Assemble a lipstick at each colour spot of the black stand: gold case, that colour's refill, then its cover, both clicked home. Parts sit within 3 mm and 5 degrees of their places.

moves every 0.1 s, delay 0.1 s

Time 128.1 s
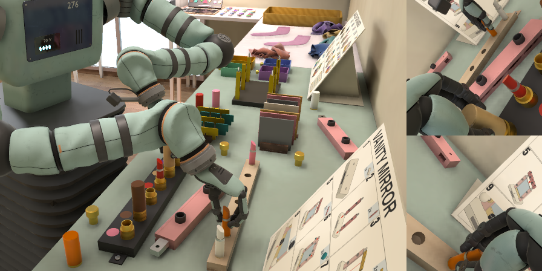C526 R510610398500600500592500462009t513527605i520548605m505549606e416568386 L480603450500600500413500550019t513478604i520446605m506446605e507562520

Rt500508498i499496499m500495498 Lt501491498i499504499m500503499
L499501501t500497500i500502500m500501500
L499502501t500501500i500499500m500499500
Rt500509497i499496498m500495497 L499501501t500501500i500499500m500499500
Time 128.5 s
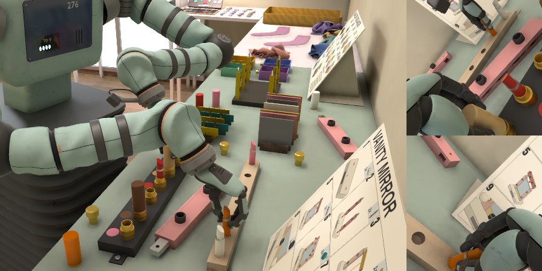C526 R510610398500600500592500462008t513527605i520547606m505549606e416568386 L480604450500600500413500550021t513479605i521445606m506445606e506563520

L499499501t500502500i500498500m500498500
L499494501t500502500i500497500m500497500
L499489500t500504500i500495500m500494500
L499483500t500503500
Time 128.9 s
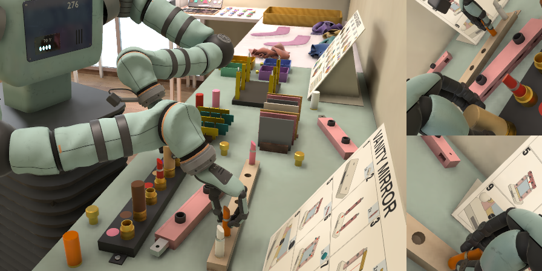C526 R510610398500600500592500462008t513527604i520547605m506549605e416568386 L480602450500600500413500550027t513481605i521442605m506442605e507562519

Rt500510497m499494498 L498479501
Ri499496499 L498482501
L498487500
L499492500e500499499
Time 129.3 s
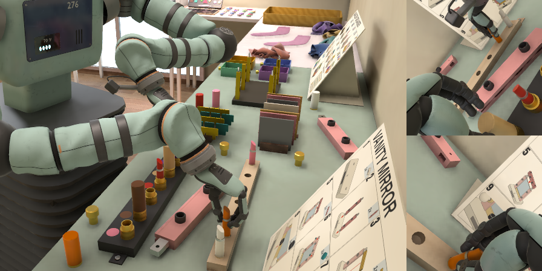C526 R510610398500600500592500462008t513527604i520547605m505549606e416568386 L479595450500600500413500550032t513483605i521439605m506439605e509557517

hold
Rt500511497i499495498
Rm500494497
Lt500495500i499504500m500503500
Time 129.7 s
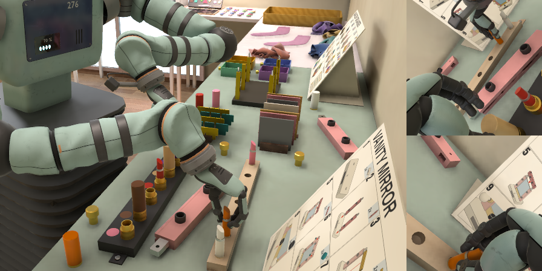C526 R510610398500600500592500462008t513528604i520547605m505549606e416568386 L479594450500600500413500550032t513483605i521439605m506439605e508557517

L498499501t500493500i499506500m500506500
L499500501t500493500
L499500501t500494500i500506500m500506500
Lt500495500i500506500m500506500
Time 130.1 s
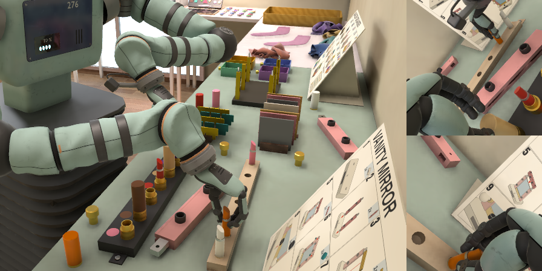C526 R510610398500600500592500462008t513527605i520547605m505548605e416568386 L479595450500600500413500550018t513476605i520445606m506445606e508558517

L499500501t500495500i500506500m500506500
Lt500495500i500505500m500506500
Lt500497499i500502499m500502499
L499500500t500492497i500505498m499504498
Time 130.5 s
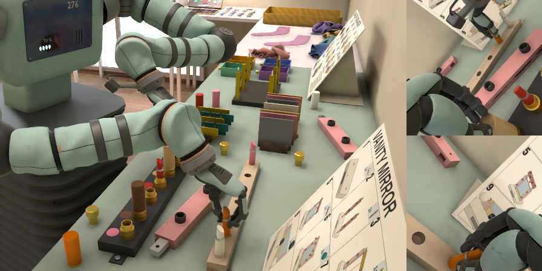C526 R510610398500600500592500462008t513527605i520547605m505548605e416568386 L479595450500600500413500550007t513471605i520452605m506451605e508558518

L499501500t500498499i500502499m500501499
L499502501t500496499i500502500m500503500
L499504501t501494498i499503499m500504499
L499507501t501492498i499503499
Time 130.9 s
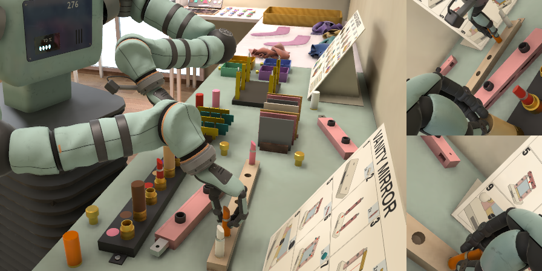C526 R510610398500600500592500462008t513527605i520547605m505548605e416568386 L479596450500600500413500550000t513465603i519456604m505455604e508559518

L498509501t501494498
L499510502
R500499500 Lt501498499
hold
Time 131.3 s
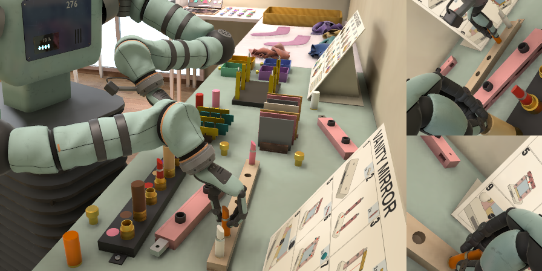C526 R510610398500600500592500462008t513527605i520547605m505549605e416568386 L479597450501600499413501550000t513463602i519457603m505456603e508560518

hold
R500492500 L501498503t500500501i500498501m500497501
R500484502 L506489505t500511503i501488503m500488503
R501480512 L519487513500501500500t500523502i503478502m500481502
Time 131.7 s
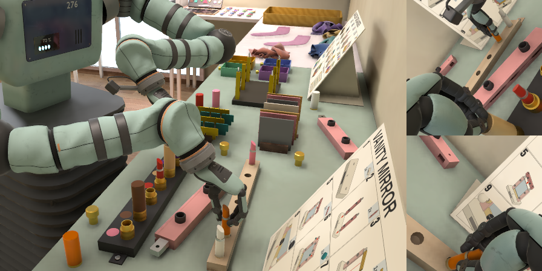C526 R510607398500600500592500462008t513527605i520547605m505549605e417567386 L481595451500600500413500550000t513466603i519453605m505453604e509558519

R502481525 L531490523500503500500t500526502i501477501m500479501
R502484539500499500500 L537494531500504500500t500519500m500484499
R500487548500498500500t499511497 L539497536500504499500m500491500
R498491551500498500500e516502517 L538499538500505499500m500496500
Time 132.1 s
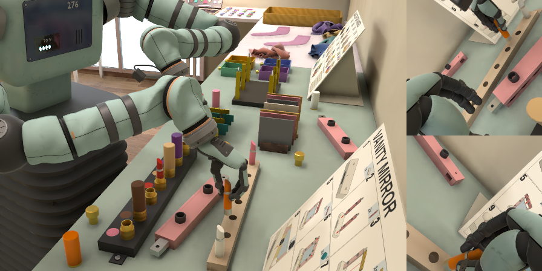C526 R511600414500600500593500463008t512527605i520547605m505549605e422568390 L496593463500600500416500554047t513490605i520431606m505431605e512555542

R495493550500498500500 L535500539500506500500
R492493550500498500500 L531501542500507500500
R490493550500497500500 L527501545500507500500
R487493549500497500500 L523501547500507500500
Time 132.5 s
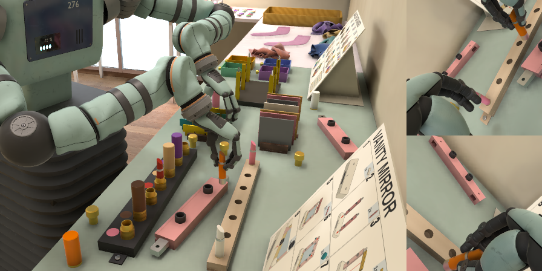C526 R508598436501600499594499466008t512527605i520547605m505549605e427570399 L511594482500600500422500562049t513492604i520430606m505430605e507545571

R485494548501497501500 L518502549500507499500
R482495547501497501500 L513503550500507499500
R479496547500497500500e508507523 L509503551500507500500
R477497545e506507524 L503503552500507500500
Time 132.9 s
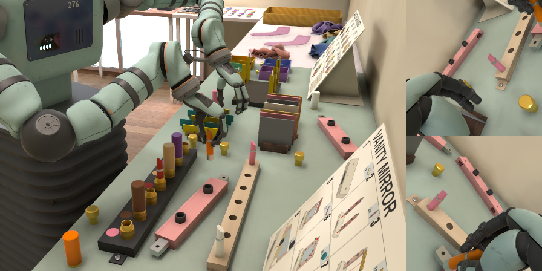C526 R500596458500600500596500470008t512527605i520547605m505549605e431574409 L517595505500600499429501571049t513492604i520430606m505430605e494526591

R476497543500498500500 L498503552500507500500
R475498539 L493503551500507500500
R477499532501499500500 L488503550500507500500
R483500521 L484503549501507501500
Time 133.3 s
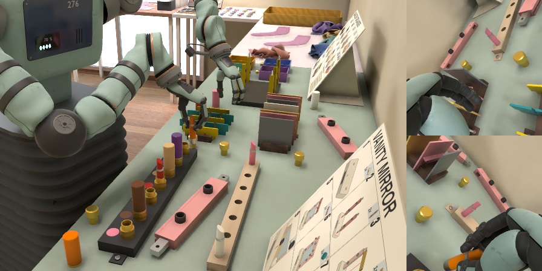C526 R490596475501600500596499472008t512527605i520547605m505549605e431579421 L515597528501600499437501578049t513492604i520430606m505430605e482501595

R489502512 L480503548501507501500
R494501505500499501500 L477503544500505501500
L476504540500504500500
R499499500500500500500 L475505538501504500500
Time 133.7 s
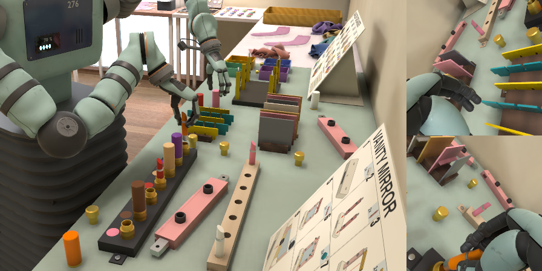C526 R487597478500600500596500473008t512527605i520547605m505549605e430580423 L506599548501600500444501583049t513492604i520430606m505430605e466497601

R499499500i500497499m500493497 L473505535500504501500
L476504526500503501500
L484504515500502500500
L492503508
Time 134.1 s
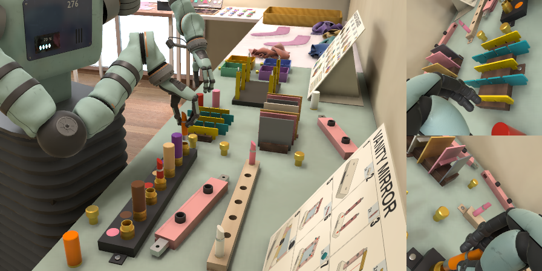C526 R487597478500600500596500473008t512528605i520547605m505549605e430580423 L496602559500600499448501585049t513492604i520430606m505430605e450500607

hold
hold
L499498499
hold
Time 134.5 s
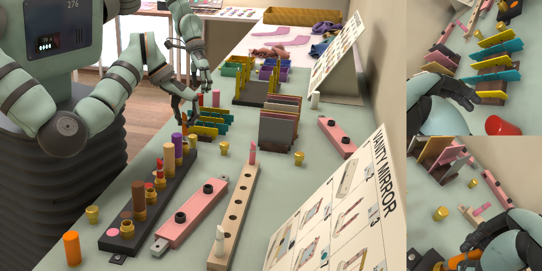C526 R487597478500600500596500473008t512528605i520547605m505549605e430580423 L496602560500600500448500585049t513492604i520430606m505430605e449501607

hold
Rt501511496
R498499499 L499498499
hold
hold
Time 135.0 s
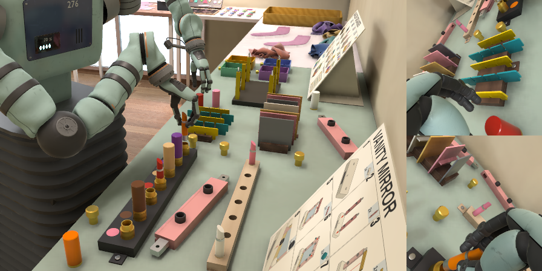C526 R487597478500600500596500473008t512528604i520547605m505549605e430580423 L496602560500600500448500585049t513492604i520430606m505430605e449500607

hold
R498500498
R497501497
R498502498
R499504499e502498496
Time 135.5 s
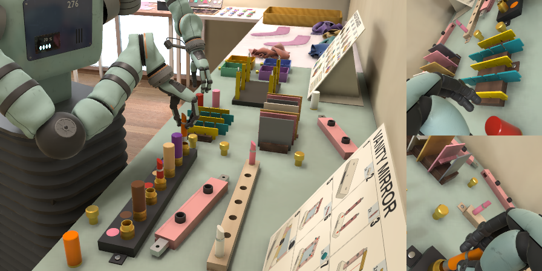C526 R487598477500600500596500473008t512528604i520547605m505549605e429581422 L496602560500600500448500585049t513492604i520430606m505430605e449500607

R499504499
R499504499
hold
hold
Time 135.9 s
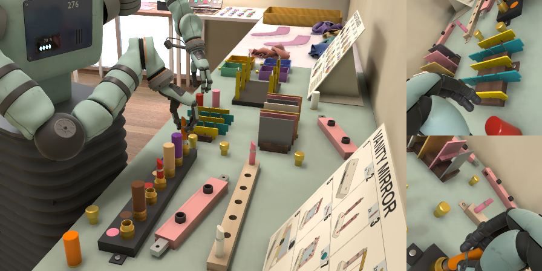C526 R487600477500600500596500473008t512528604i520547605m505549605e430581421 L496602560500600500448500585049t513492604i520430606m505430605e449500607

hold
R498504500t501513496i498495498m500491495
R499509500t501514495i498494498m500490495
R499511500
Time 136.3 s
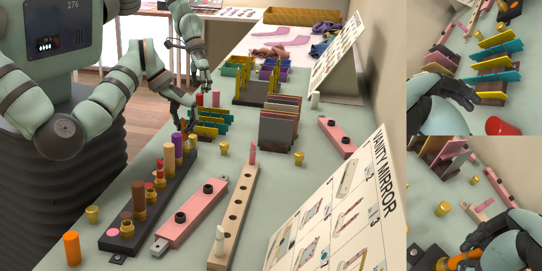C526 R487602477500600500596500473008t512528604i520547605m506549605e429581420 L496602560500600500448500585049t513492604i520430606m505430605e449501607

R499512500
R499510500
R498507500
R498505500
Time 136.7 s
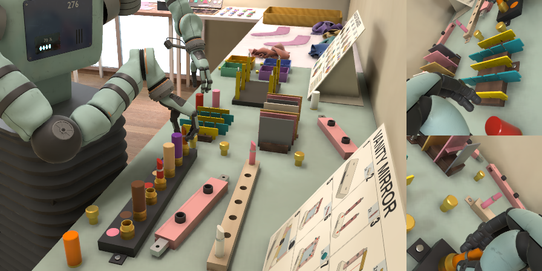C526 R487607477500600500596500473008t512527604i520546605m506549605e428581420 L496602560500600500448500585049t513492604i520430606m505430605e449500607

R499505499
R499507499
R499507500
Rt502515495i499494498m498492497
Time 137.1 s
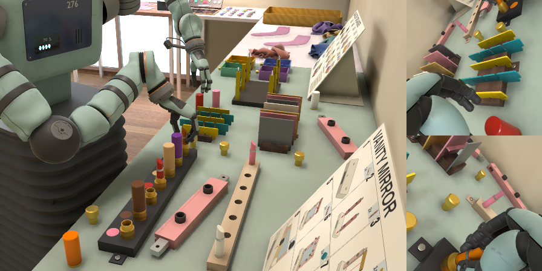C526 R487608477500600500596500473007t512527604i520546605m506548605e428581420 L495602560500600500448500585049t513492604i520430606m505430605e450501607

R498506499
hold
hold
R499501499t501511497i499496498m500494498 L499498499
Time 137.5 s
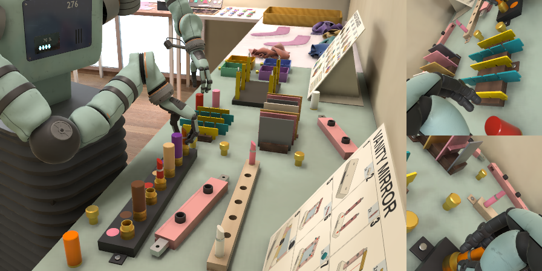C526 R487608477500600500596500473007t512528604i520545605m504548605e428582419 L496602560500600500448500585049t513492604i520430606m505430605e450501607

R499499500t500504499i500499499m500498499
R499499500t500499500i500501500m500501500
Rt500499500i500501500m500501500
Rt500498500i500502500m500502500
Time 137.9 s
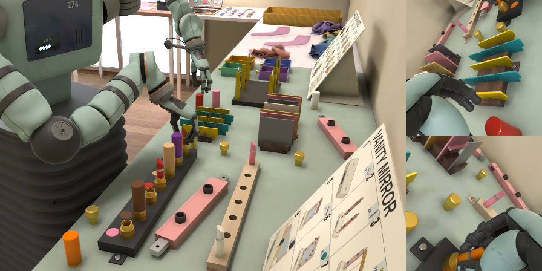C526 R487608477500600500596500473010t512526604i520547605m504550605e428582420 L496602560500600500448500585049t513492604i520430606m505430605e449500607

R498498500t500498500i500503500m500502500
R498491499t500494500i500508500m500507500e503496500
R499483499t501489500i500515500m500512500
R500476500t501489500i500515500m501513500
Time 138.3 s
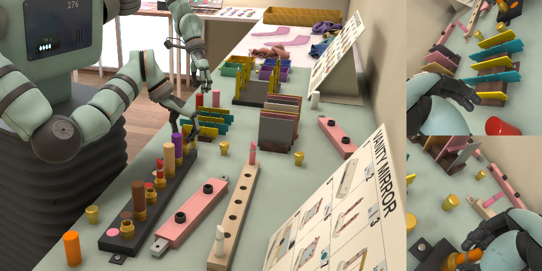C526 R487605477500600500596500473023t512520604i520555605m504557605e429581420 L496602560500600500448500585049t513492604i520430606m505430605e449500607

R502473499t501493500
R514477495500499500500
R529483491499498500500
R541489487500497500500
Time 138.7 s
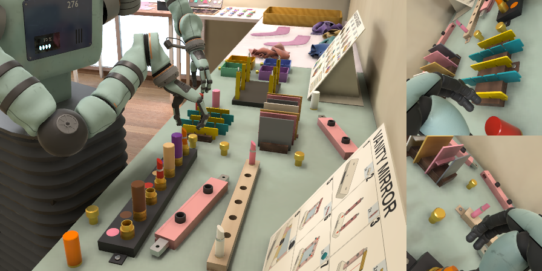C526 R494596475499600500597501475039t513514604i520565605m505565605e434576421 L495602560500600500448500585049t513492604i520430606m505430605e449500607

R547494485500495499500e520471491
R549497484500494499500e519471494
R548498484500495499500e516474501
R544500485500496498500e514477506
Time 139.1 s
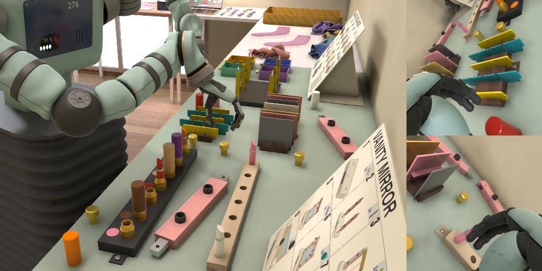C526 R516595469499600499598501482040t513513604i520565605m505566605e442564420 L496602560500600500448500585049t513492604i520430606m505430605e449500607

R538502487501497498500
R526504491501498499500
R515504495500499499500
R506502497
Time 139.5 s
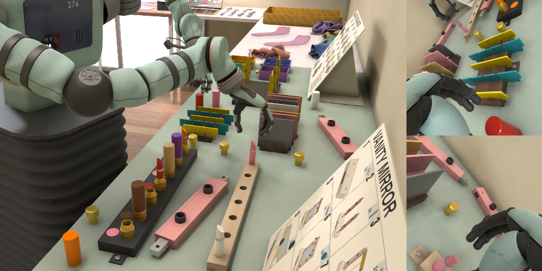C526 R528597465499600500599501485040t513513604i520565605m505566605e446558424 L496602560500600500448500585049t513492604i520430606m505430605e449500607

hold
hold
R498507500t500503500i500498500m500497500e500499498
R497517500t500505500i500496500m500495500e500498498
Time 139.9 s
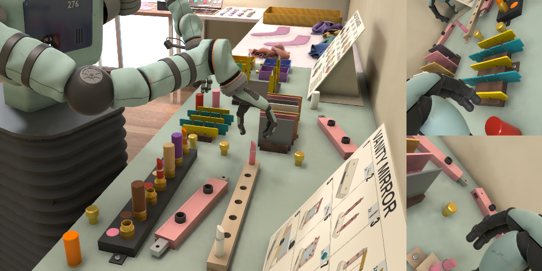C526 R529598465500600500599500485039t513514604i520565605m505565605e446558423 L495602560500600500448500585049t513492604i520430606m505430605e449500607

R498523499e499503501
R499524499t500504500i500496500m500495500e499503503
R498518500t500503500i500497500m500495500e501500502
R498509500t500503500i500497500m500495500e501497501
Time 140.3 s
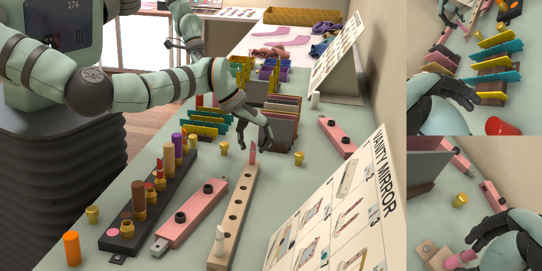C526 R528609465500600500599500485028t513519604i520560605m505559605e445559423 L496602560500600500448500585049t513492604i520430606m505430605e449500607

R499503499t500503500i500497500m500495500
Rt500503500i500497500m500495500
Rt500504500i500497500m500495500
Ri500497500m500495500
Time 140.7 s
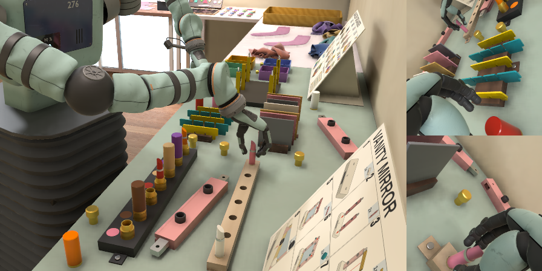C526 R529610465500600500599500485020t513522604i520556605m505553605e446558423 L496602560500600500448500585049t513492604i520430606m505430605e449500607

Rt500504500i500497500m500495500
Rt499504500i500497500m500495500
Ri500497501m500495500
Ri500497501m500497500
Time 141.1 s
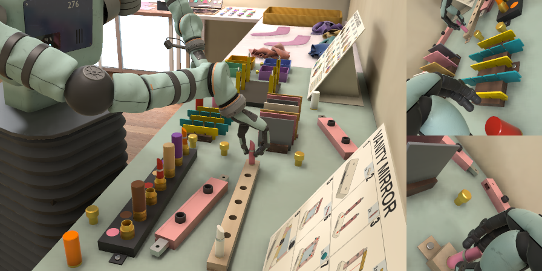C526 R529610465500600500599500485012t513526604i520553605m505547606e446558423 L496602560500600500448500585049t513492604i520430606m505430605e449500607

Rt500499500i500496500m500500499
Ri500494500
Ri500494500
Ri500494500
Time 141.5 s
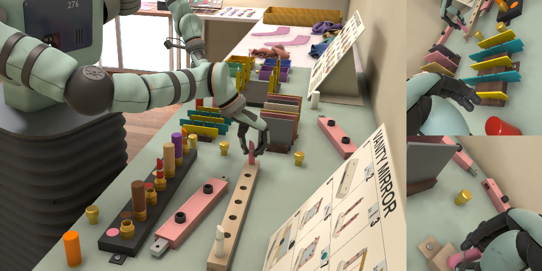C526 R529610465500600500599500485011t513524605i521548606m505548605e446558423 L496602560500600500448500585049t513492604i520430606m505430605e449500607

Rt500505499i499498499m500499500
R498499500t501510498i499498498m500497499
Rt501511497
Rt501509498i499496498m500497499
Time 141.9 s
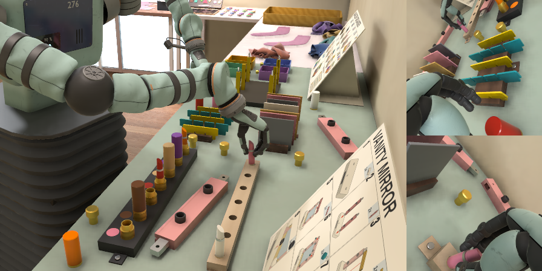C526 R528610465500600500599500485009t512526604i521548606m506547605e446558423 L496602560500600500448500585049t513492604i520430606m505430605e449500607

Ri499495498
Rt501507498m499496498
hold
hold
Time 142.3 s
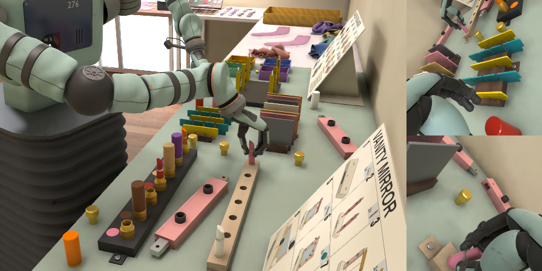C526 R528610465500600500599500485008t513526604i521548605m505547605e446558423 L496602560500600500448500585049t513492604i520430606m505430605e449500607

R499491500
R498483498
R494481489
R489483478
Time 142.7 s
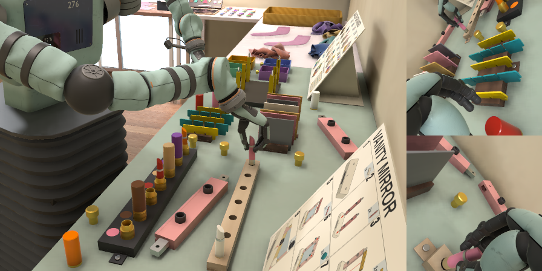C526 R528605463500600500599500485008t513527604i521548605m505546604e445557420 L496602560500600500448500585049t513492604i520430606m505430605e449500607

R482486466
R477489459t501509498i498494498e482501457
R474491457t501510497m500496499e478500456
R471493457t501511497i498493498e474500459
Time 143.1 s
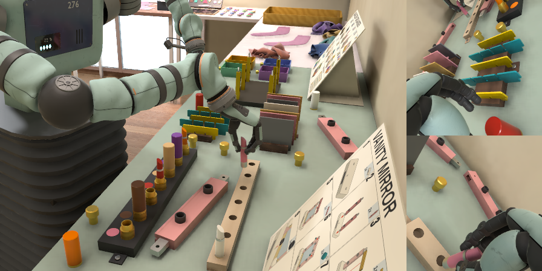C526 R519600446501600500599499485008t512527604i520548605m505546605e438558402 L496602560500600500448500585049t513492604i520430606m505430605e449501607

R469493459
R468494460m500496498
R466495461
R465495461
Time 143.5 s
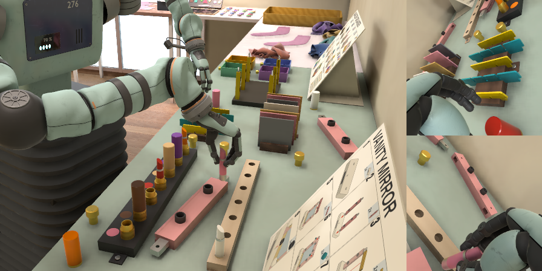C526 R505598429501600500599499485008t512527604i520548606m505546605e423558385 L496602560500600500448500585049t513492604i520430606m505430605e449501607

R463495463
R462496465
R461496466
R459497467
